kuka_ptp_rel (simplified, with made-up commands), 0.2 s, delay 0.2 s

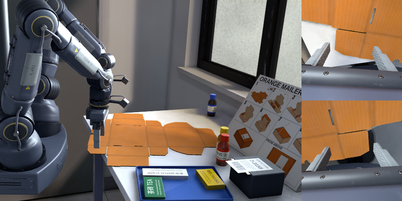R joints -19 18 12 125 -24 48 54, 314 -80 844, 0 6 -100, -10 -99 -6, 90. L joints -13 6 -9 129 -21 49 22, 316 209 844, 0 -6 -100, 8 -100 6, 90. Torso joints 399. Base. Camera 389 -1244 1328, 8 96 -28, 100 -7 5

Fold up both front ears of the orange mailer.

R: PTP_REL {A1 -0.13, A2 2.38, A3 -1.17, A4 1.20, A5 -2.06, A6 -3.46, A7 1.52}
L: PTP_REL {A1 0.73, A2 2.41, A3 -0.58, A4 1.43, A5 -0.92, A6 -4.03, A7 0.43}
